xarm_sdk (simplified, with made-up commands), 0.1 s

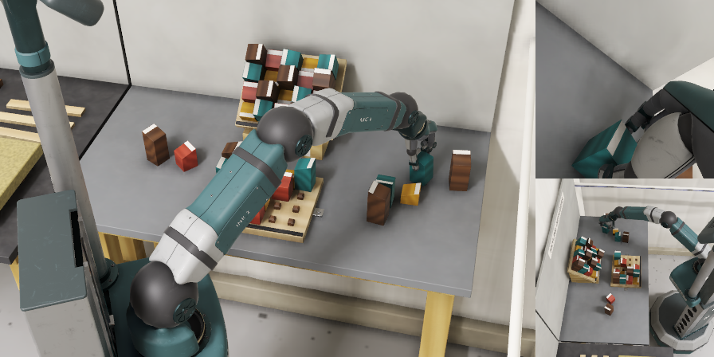R 697 382 60, 7 -8 -99, 78 62 0, 22, tips 15 21 124, 15 72 125, 6 43 69. Base. Camera 52 -913 1270, 16 73 -66, 97 -25 -4
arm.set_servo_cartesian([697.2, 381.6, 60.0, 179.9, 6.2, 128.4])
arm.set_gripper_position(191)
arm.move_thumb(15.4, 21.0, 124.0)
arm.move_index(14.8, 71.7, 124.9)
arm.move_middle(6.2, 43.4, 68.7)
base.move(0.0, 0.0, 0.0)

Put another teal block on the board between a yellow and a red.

arm.set_servo_cartesian([690.5, 384.6, 81.8, 179.9, 6.2, 128.9])
arm.set_gripper_position(52)
arm.move_thumb(17.2, 37.6, 121.1)
arm.move_index(17.0, 56.9, 122.0)
arm.move_middle(6.2, 43.4, 65.9)
